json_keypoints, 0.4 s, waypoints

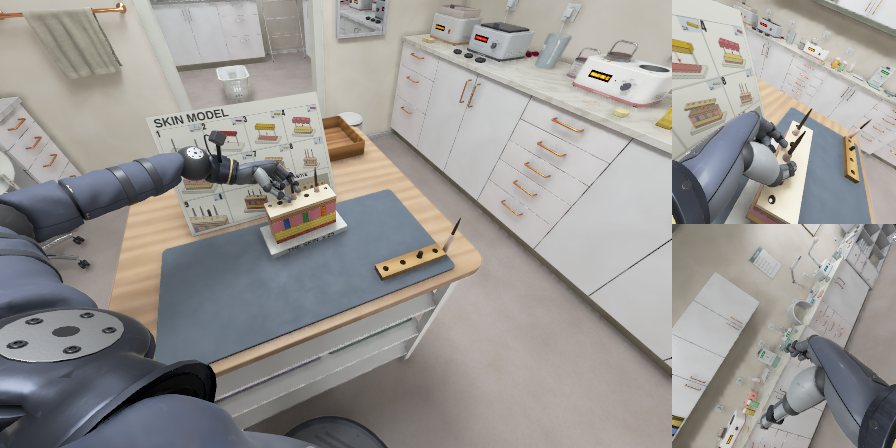R 375 -474 523, 98 -20 0, -20 -97 -11, 96, tips 15 -12 123, 21 106 124, 4 106 125, -13 107 122, -28 104 102. L 531 343 142, -2 -83 -56, -100 1 2, 13, tips 15 -27 124, 15 -67 125, 6 -43 74, -10 -40 66, -22 -39 59. Base. Head 25 47. Camera 123 33 559, 62 29 -73, 42 -91 0
{"right": {"points": [257.2, -450.5, 522.9, 386.3, -417.8, 529.7, 363.5, -530.8, 516.5], "thumb": [14.9, -12.0, 123.1], "index": [21.1, 105.7, 124.2], "middle": [3.9, 106.3, 125.3], "ring": [-12.5, 106.7, 121.6], "little": [-28.1, 104.4, 102.2]}, "left": {"points": [533.7, 442.9, 208.5, 514.5, 343.4, 142.2, 547.2, 343.0, 141.4], "thumb": [14.9, -27.3, 124.2], "index": [15.1, -66.7, 125.1], "middle": [6.3, -43.3, 73.8], "ring": [-10.0, -40.5, 65.9], "little": [-21.7, -39.3, 59.3]}, "base": [0.0, 0.0, 0.000], "head": [0.431, 0.814]}

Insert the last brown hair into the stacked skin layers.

{"left": {"points": [533.9, 454.5, 216.4, 512.3, 355.0, 150.1, 549.9, 354.6, 149.3], "thumb": [14.9, -23.3, 124.2], "index": [15.1, -69.7, 125.1], "middle": [5.8, -43.9, 73.8], "ring": [-10.0, -40.7, 65.4], "little": [-21.5, -39.2, 59.4]}, "head": [0.428, 0.814]}
